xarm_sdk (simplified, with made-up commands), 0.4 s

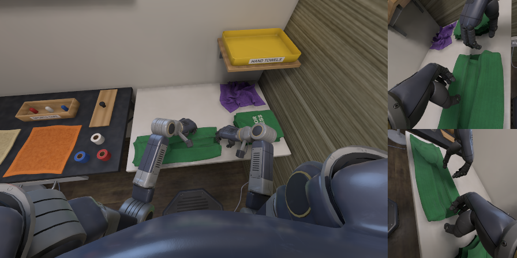R 373 -190 883, 0 0 -100, 68 73 0, 37, tips 15 21 124, 21 72 125, 4 73 125, -12 73 122, -28 75 109. L 429 -19 894, -1 0 -100, -68 74 0, 37, tips 15 -20 124, 21 -72 126, 4 -73 125, -12 -73 121, -27 -76 109. Base. Head -6 60. Camera 98 -8 1536, 50 -5 -87, -11 -99 0
right.set_servo_cartesian([373.4, -189.7, 883.0, -179.9, 0.1, 136.9])
right.set_gripper_position(326)
right.move_thumb(15.5, 21.0, 124.3)
right.move_index(21.2, 72.5, 125.1)
right.move_middle(4.0, 73.1, 125.4)
right.move_ring(-12.2, 72.7, 121.6)
right.move_little(-27.8, 75.4, 109.2)
left.set_servo_cartesian([429.0, -19.3, 894.0, 179.7, -0.2, -137.5])
left.set_gripper_position(329)
left.move_thumb(15.3, -20.5, 124.3)
left.move_index(21.2, -72.3, 125.6)
left.move_middle(4.0, -73.0, 125.2)
left.move_ring(-12.5, -73.3, 121.4)
left.move_little(-27.3, -75.6, 109.1)
base.move(0.0, 0.0, 0.0)
head.move(-6.1, 60.0)

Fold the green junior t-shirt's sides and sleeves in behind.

right.set_servo_cartesian([364.7, -187.5, 877.2, -180.0, 0.0, 150.6])
right.set_gripper_position(325)
right.move_thumb(15.4, 21.1, 124.3)
right.move_index(21.3, 72.9, 125.2)
right.move_middle(4.0, 73.0, 125.4)
right.move_ring(-12.2, 72.6, 121.6)
right.move_little(-27.7, 75.4, 109.2)
left.set_servo_cartesian([456.8, -81.6, 885.5, 180.0, -0.2, -151.1])
left.set_gripper_position(328)
left.move_thumb(15.2, -20.6, 124.3)
left.move_index(21.2, -72.7, 125.6)
left.move_middle(3.9, -73.5, 125.1)
left.move_little(-27.2, -75.6, 109.1)
